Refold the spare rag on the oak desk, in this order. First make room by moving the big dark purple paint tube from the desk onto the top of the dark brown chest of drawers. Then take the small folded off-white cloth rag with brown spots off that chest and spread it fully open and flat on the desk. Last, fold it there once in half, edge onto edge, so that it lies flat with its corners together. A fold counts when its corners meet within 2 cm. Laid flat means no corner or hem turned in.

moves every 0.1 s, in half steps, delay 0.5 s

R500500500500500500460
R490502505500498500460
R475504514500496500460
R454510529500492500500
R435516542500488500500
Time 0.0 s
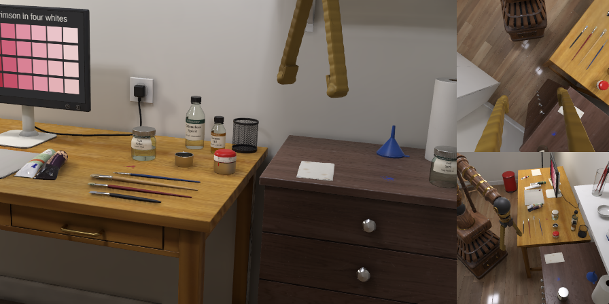C515 R546542545500600500449500586140

R420520551500484500460
R414520556500482500460
R412520556502482502460
R410522556502482502460
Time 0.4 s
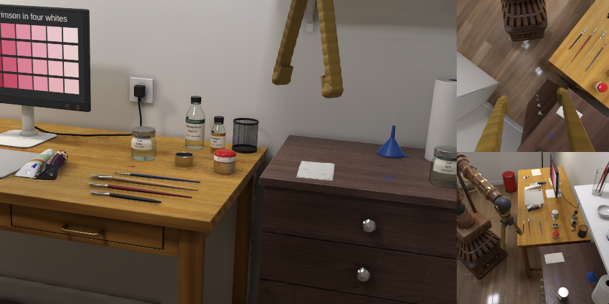C515 R542543547500600500447500585138

R410522556502484502460
R412520556502484502500
R412520554502482502500
R412520556502482502500
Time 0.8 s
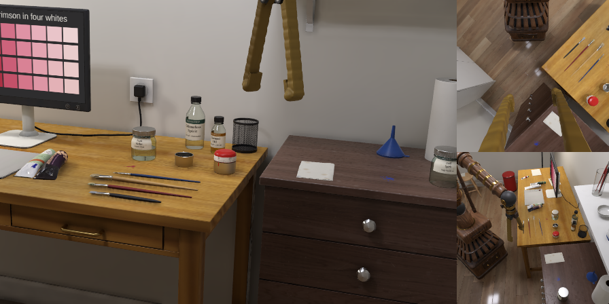C515 R525547558501600499437501578105

R410522556500482502500
R412522556502482502500
R412522556502484502500
R412520556502484502500
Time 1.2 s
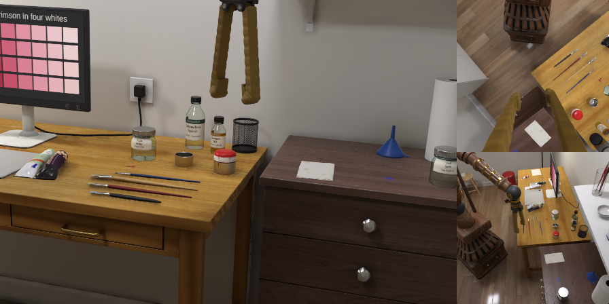C515 R506552570501600500428501570069

R410522556502482502500
R410522556502482504500
R412522556502482504500
R412522556502484502500
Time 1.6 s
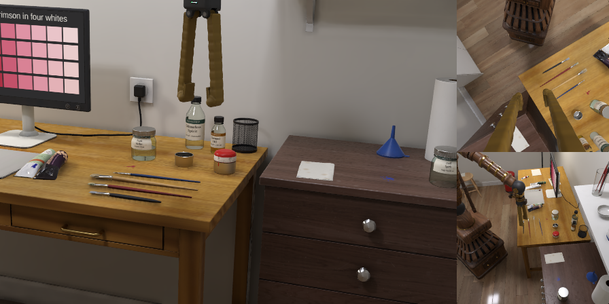C515 R487557582501600500420501559061

R412522556502484502500
R412522556502482502500
R412522556502482502500
R412520556502484502500
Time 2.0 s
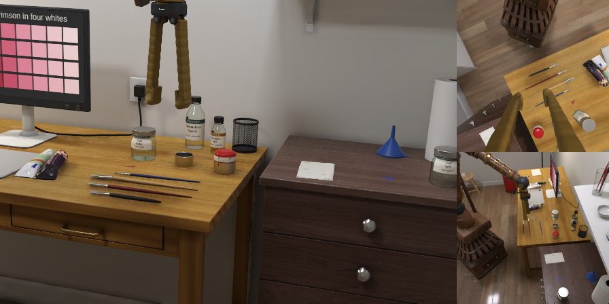C515 R468561594501600499413501549061

R412520556502484502500
R412522556502482502500
R412522556502482504500
R412522556502482504500
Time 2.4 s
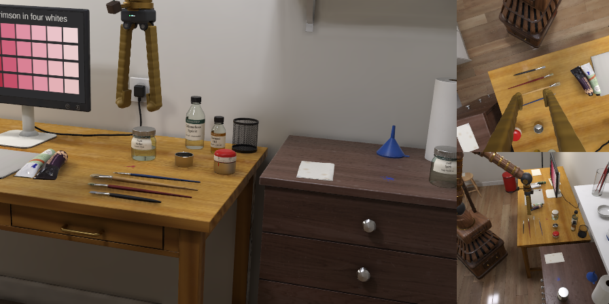C515 R449566606501600499407501537061

R412524556502482502500
R412528556500484502500
R418532550500484502500
R429538545502486502500
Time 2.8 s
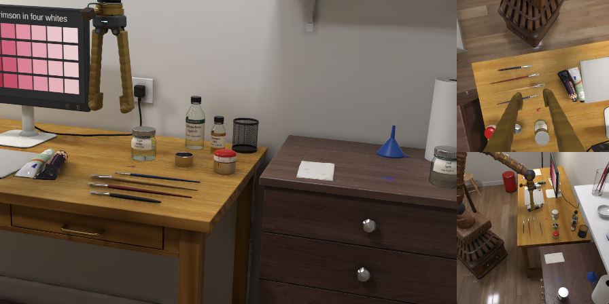C515 R430571618501600500403501525061

R439540540502492502500
R447540534
R452544531
R454546527
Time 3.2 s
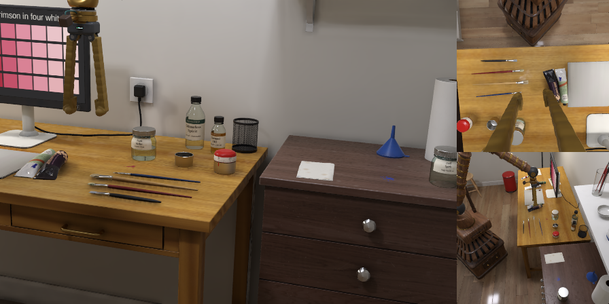C515 R412577630501600499401501513061

R462542523
R471534518
R483522511
hold
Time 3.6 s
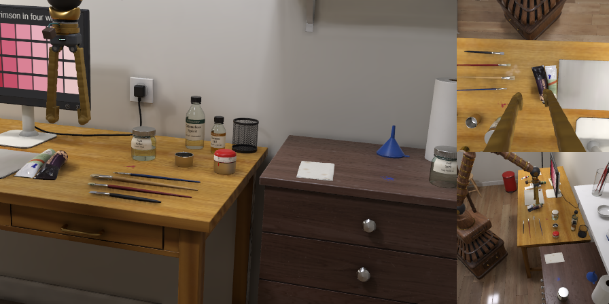C515 R399585638501600499400501507061

hold
hold
hold
R504518500502496500500
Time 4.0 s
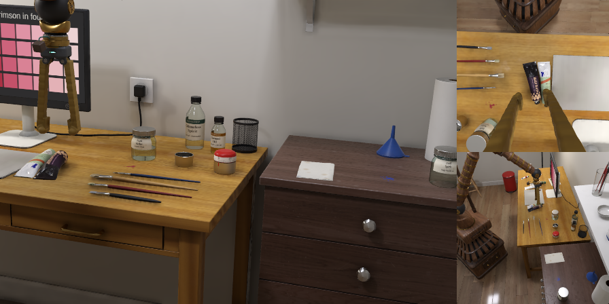C515 R391594643501600499400501507061

R510536503500494500500
R512548503500492500500
R512548505500492500500
R508544503
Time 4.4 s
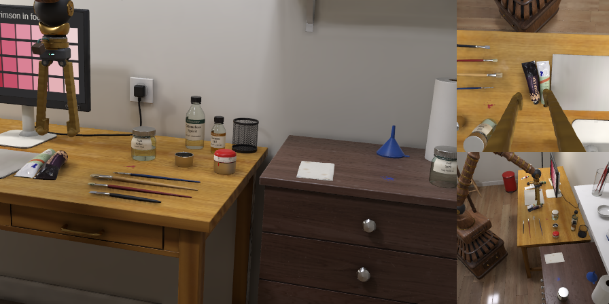C515 R391594643500600500400500508061

R506536502
R512522501
R522514500
R530506498
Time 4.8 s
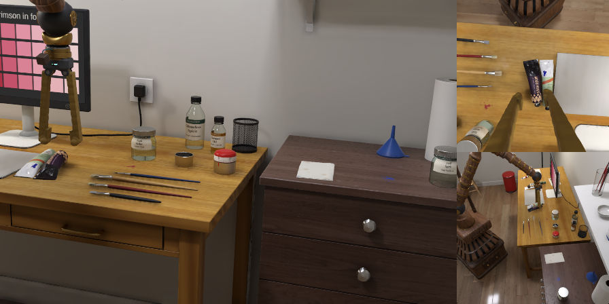C515 R393602644500600500400500503061

R534502498
R534502500
R532502500
R520502499
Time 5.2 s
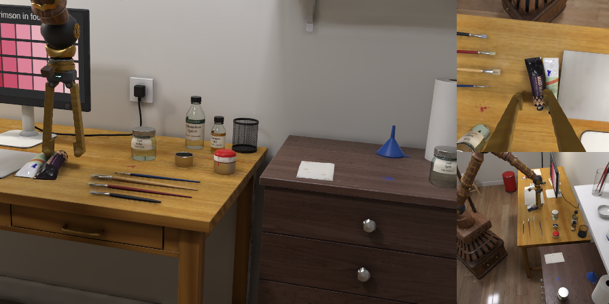C515 R395609644500600500400500502061

hold
hold
hold
R489502491500508498493
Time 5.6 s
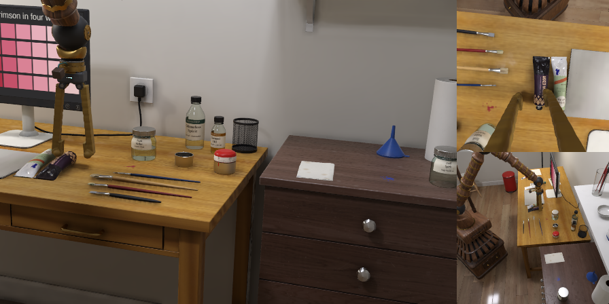C515 R402609644500600500400500502061

R479504483500518498500
R471504478500526500500
R469502478500528500500
R475508482500520500500
R487516489500512500500
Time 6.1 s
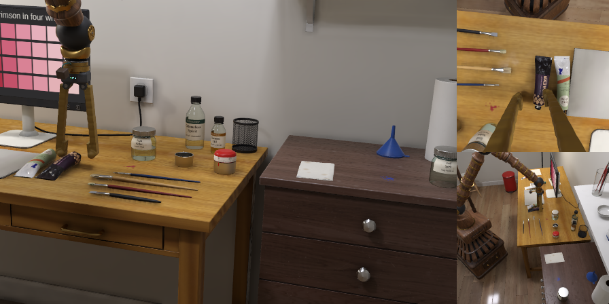C515 R404609644500600500400500502061

R494522494
R498524498
R500524500
R500522500
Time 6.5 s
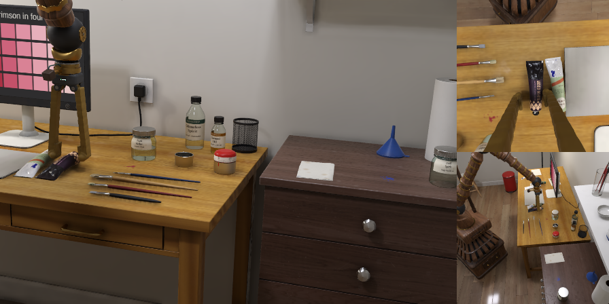C515 R398610640500600500402500520054

R500512500
hold
hold
R498504502500502500490
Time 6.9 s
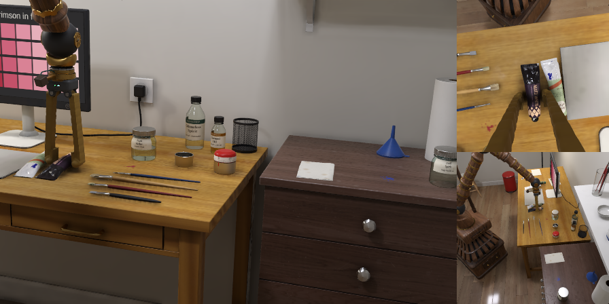C515 R397614639500600500403500524054

R498502502500502500490
R498500502500500500490
hold
R498498502
R498498500500500500487
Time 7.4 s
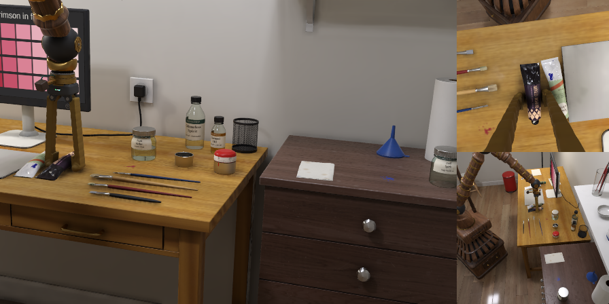C515 R397616639500600500403500524054

hold
hold
hold
hold
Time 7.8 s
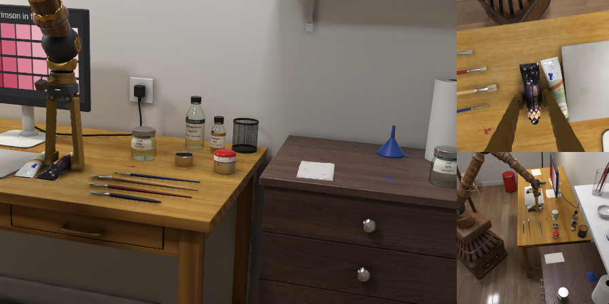C515 R396616639500600500403500524049

hold
hold
R506482500500500500496
R514462499
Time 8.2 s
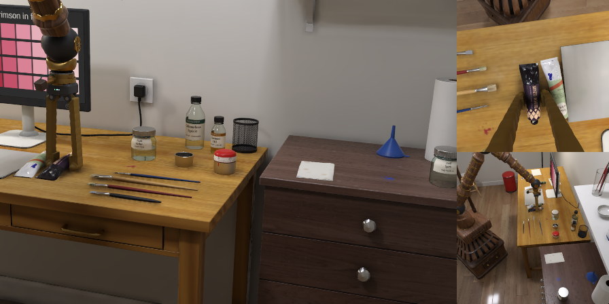C515 R396616639500600500403500524044

R520440497
R526430496
R540426497
R553430494
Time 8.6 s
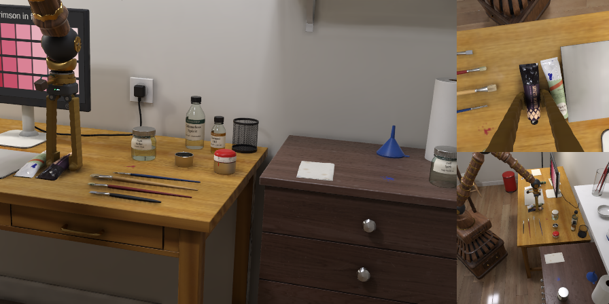C515 R396616639500600500403500524041

R569436493
R585440490
R593446488
R597448491
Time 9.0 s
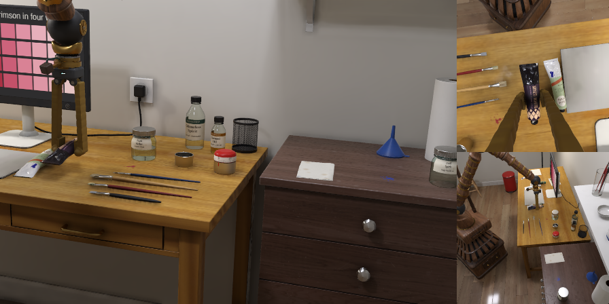C515 R401603638500600500403500524041

R599454489
R601462489
R603470489
R605478489
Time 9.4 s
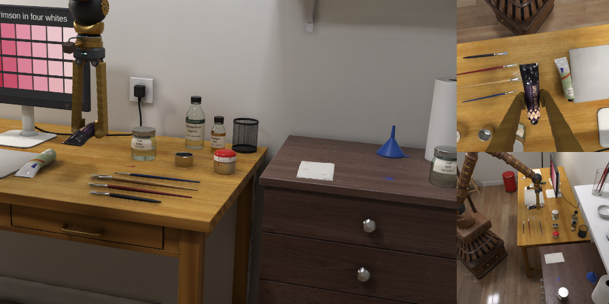C515 R417591636499600500403499524041

R605488487
R607494487
R607500487
R607502489
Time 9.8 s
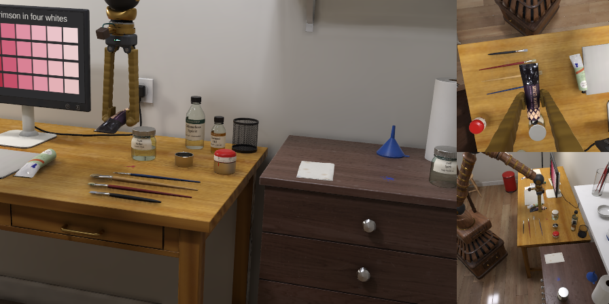C515 R438582634499600500403499524041

R607504489
R607500489
R607502487
R607502489
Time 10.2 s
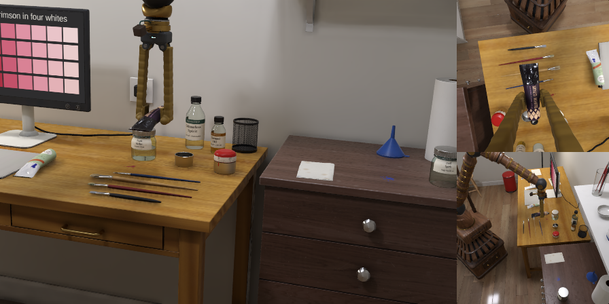C515 R461579632499600500403499524041

R607502489
R607502487
R607502487
R607504489
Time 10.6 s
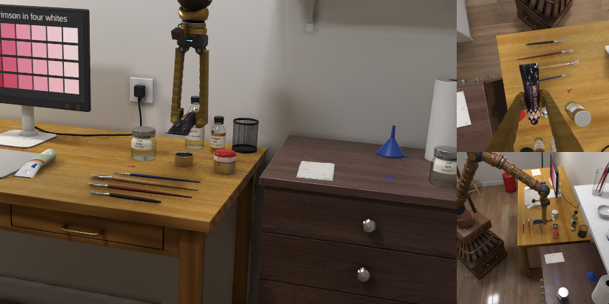C515 R484580629499600500403499524041

R607502489
R607502487
R607502489
R607504489
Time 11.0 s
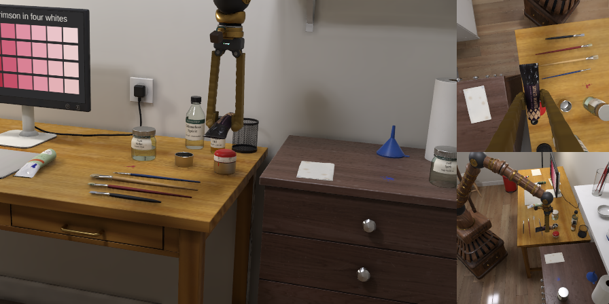C515 R507581627499600500403499524041

R605506489
R601506487
R597508489
R591510490
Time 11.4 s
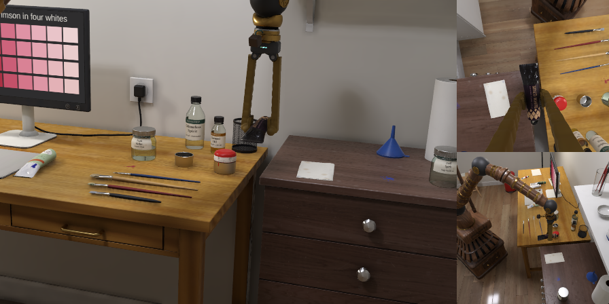C515 R530582624499600500403499524041

R591510490
R589512490
R589512490
R587512492
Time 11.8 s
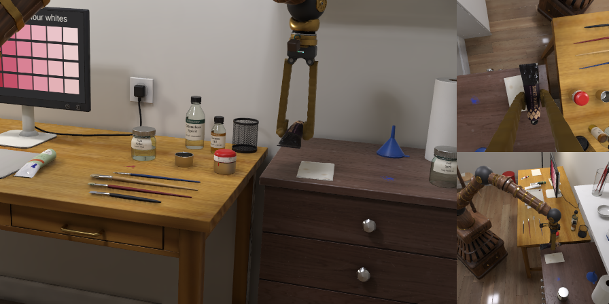C515 R552583622499600500403499524041

R587512492
R589514490500502498500
R587514490
R583514490
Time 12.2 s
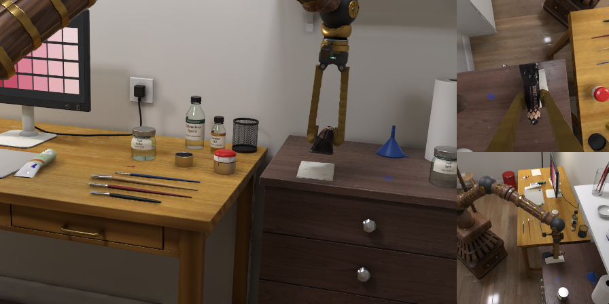C515 R571586620499600500403499524041

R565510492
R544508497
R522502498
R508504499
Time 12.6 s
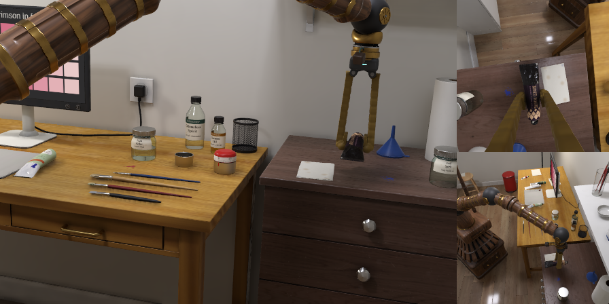C515 R590589618499600500403499525041

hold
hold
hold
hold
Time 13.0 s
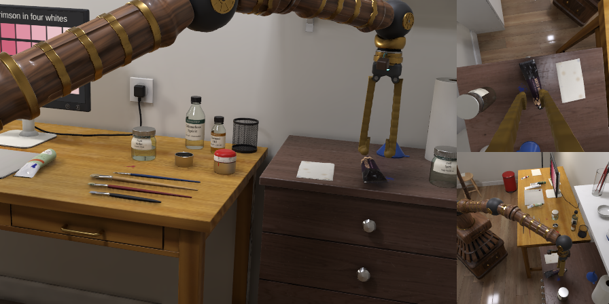C515 R602591616499600500403499525038

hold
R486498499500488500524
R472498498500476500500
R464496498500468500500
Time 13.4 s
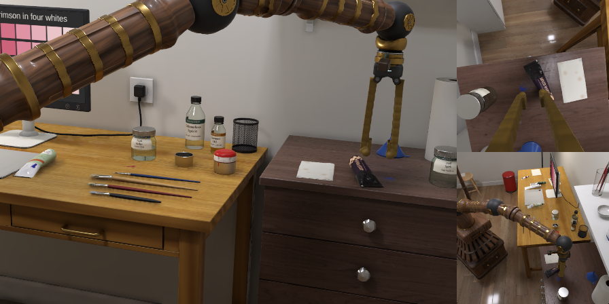C515 R602591616500600500403500525038

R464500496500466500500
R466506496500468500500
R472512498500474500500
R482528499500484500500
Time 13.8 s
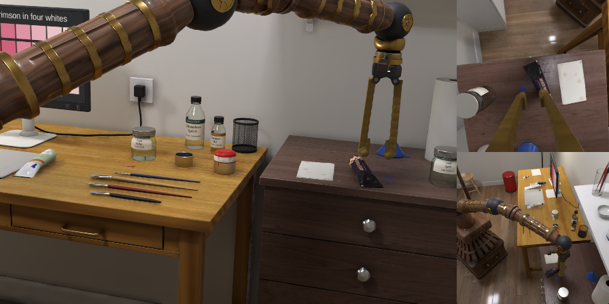C515 R601592616500600500402500519038

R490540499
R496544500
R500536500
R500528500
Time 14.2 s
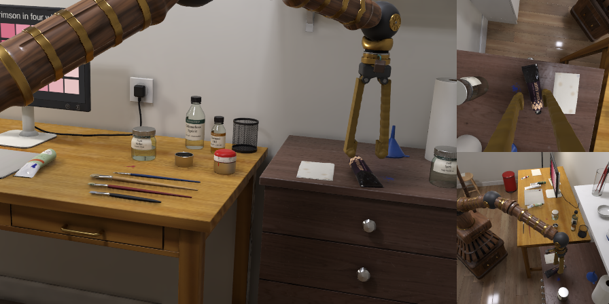C515 R594593615500600500400500496059

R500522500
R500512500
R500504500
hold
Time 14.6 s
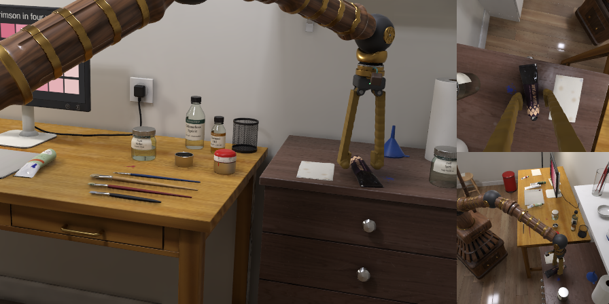C515 R592600615500600500400500491062

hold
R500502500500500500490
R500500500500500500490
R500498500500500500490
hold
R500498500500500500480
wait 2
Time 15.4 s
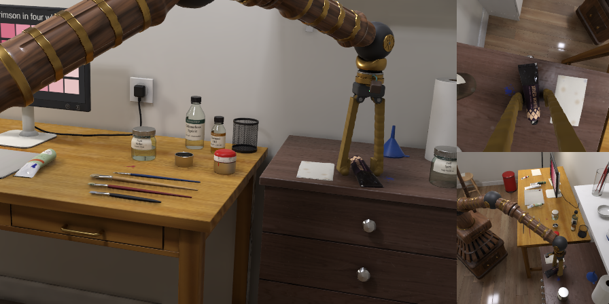C515 R592604615500600500400500491062

hold
hold
R500484500500500500497
R502472500500502500500
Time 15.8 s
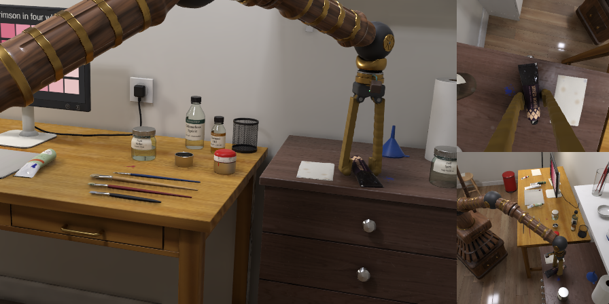C515 R592604615500600500400500491052

R512468503500510500500
R522476506500520500500
R532486508500526500500
R537496511500530500500
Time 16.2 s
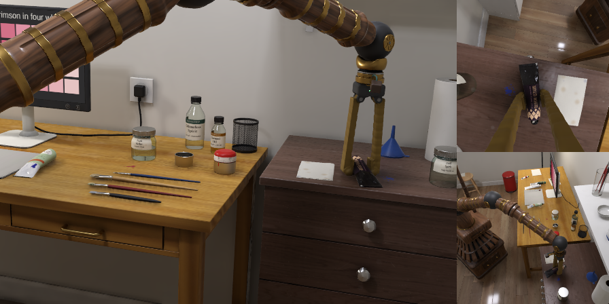C515 R592604615500600500400500491041

R535504510500534500500
R531504510500532498500
R524512508500520498500
R514520503
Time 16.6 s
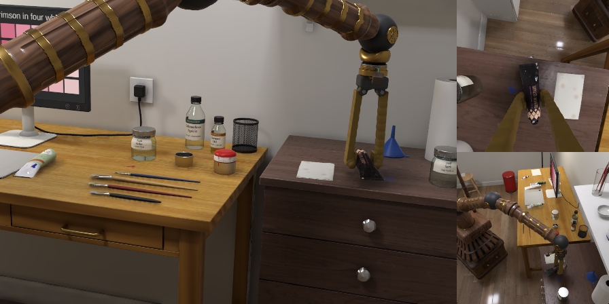C515 R594599616500600500400500498041

R506520500
R502518500
hold
hold
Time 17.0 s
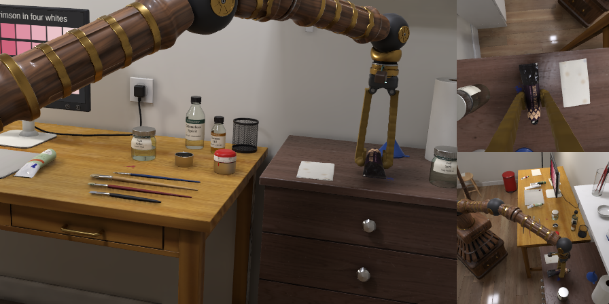C515 R601599618500600500402500522041

hold
R500500500500500500515
hold
hold
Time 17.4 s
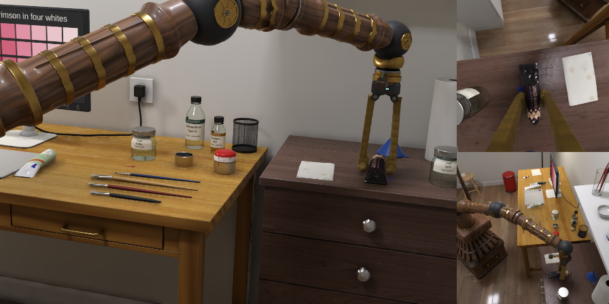C515 R603603619500600500403500525041

hold
hold
hold
hold
hold
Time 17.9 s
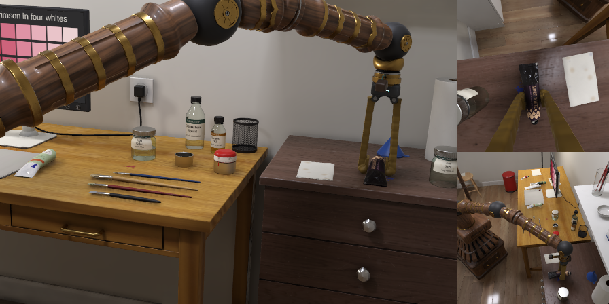C515 R603604619500600500403500524041

hold
hold
R498498500
hold
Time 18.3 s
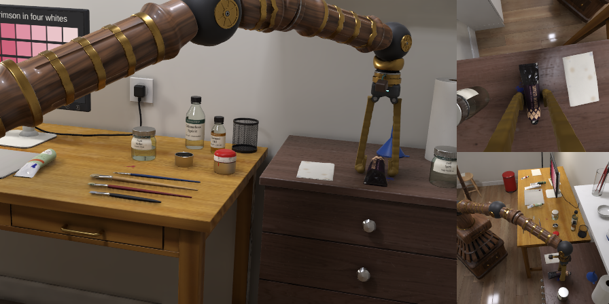C515 R603604619500600500403500524056

R500498500
hold
R500498498
hold
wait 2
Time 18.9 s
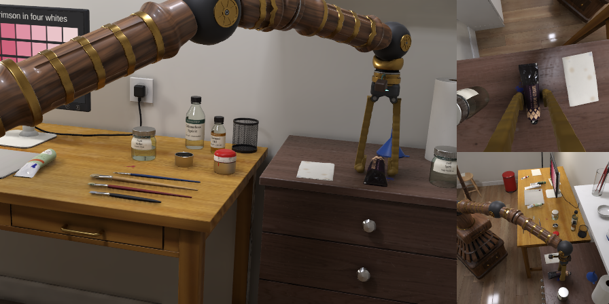C515 R603604619500600500403500524056

R500480500
R498460500
R490438501
R476430502500500500475
R444446504500498500500
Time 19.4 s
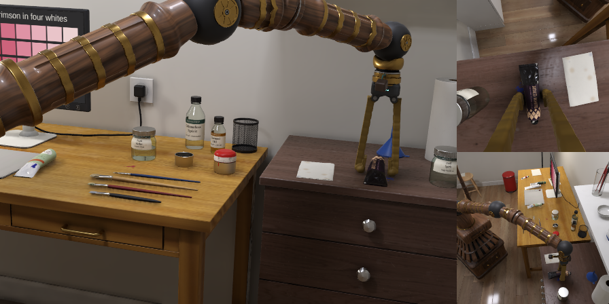C515 R603604619500600500403500524056

R414476504
R395492505500496500500
R393496505
R395502505500496502500
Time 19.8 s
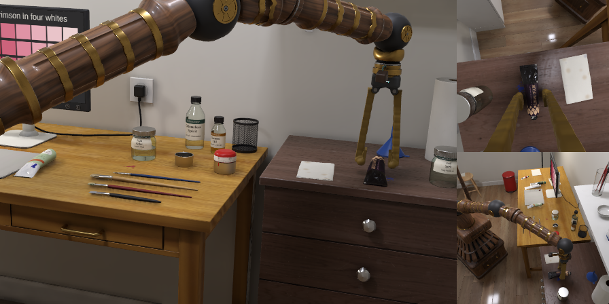C515 R602597619500600500403500524056

R401508505500496502500
R416516502
R430522503
R448524502
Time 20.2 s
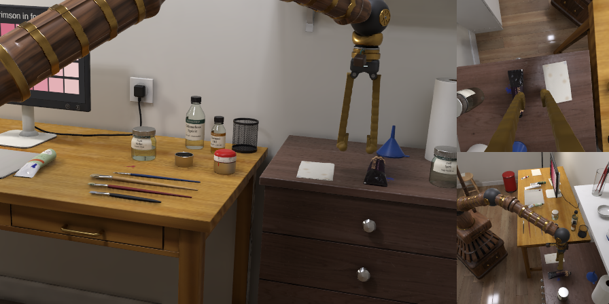C515 R586590620501600500403501523042

R462520503
R478514500
R492504499
hold
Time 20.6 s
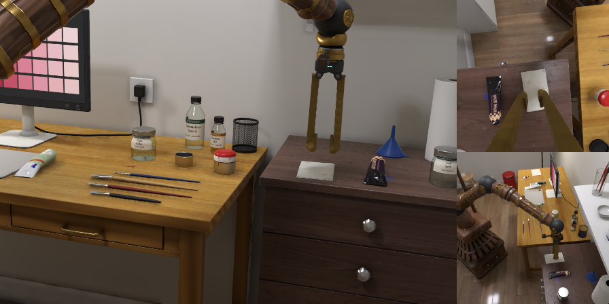C515 R564592621501600500402501521031

hold
hold
R500512500500498500500
R500524500
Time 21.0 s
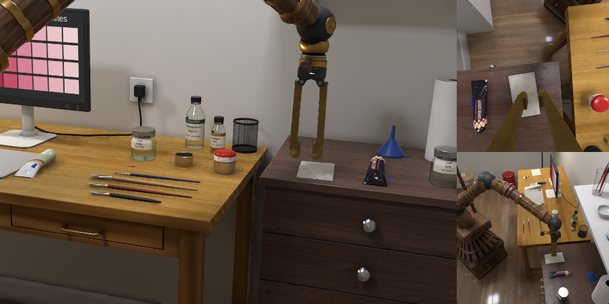C515 R557596621501600500402501521031

R500530500
R500524500
R500520500
R500516500
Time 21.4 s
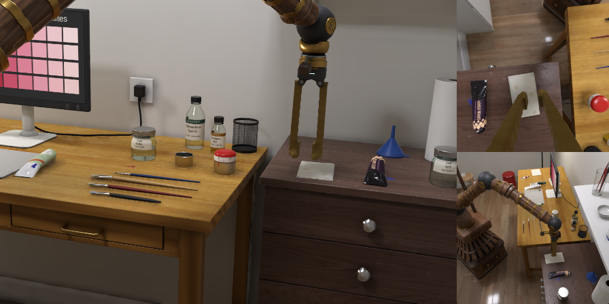C515 R557596621500600500402500521031

hold
R500502500500498498495
R502502500
R504502498500500500490
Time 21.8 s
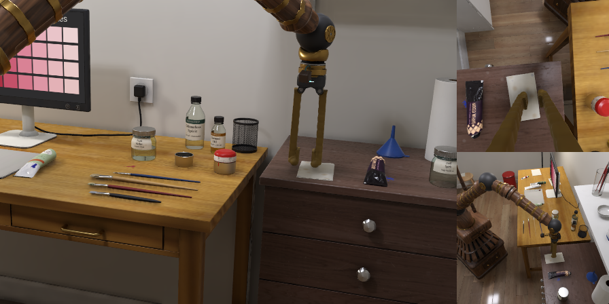C515 R557601621500600500402500520031

R506500498
R506500498500500500485
R506502498
R504502498
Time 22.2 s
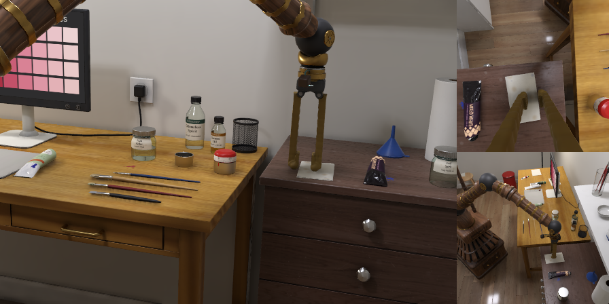C515 R557603621501600500402501519031

R502500498500500502500
R502500500502500504500
R500500500502500506500
R500500500502500506500
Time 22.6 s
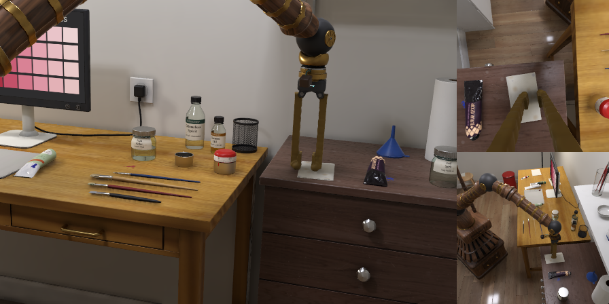C515 R558603621501600500402501519022

hold
hold
hold
R502502498500500502495
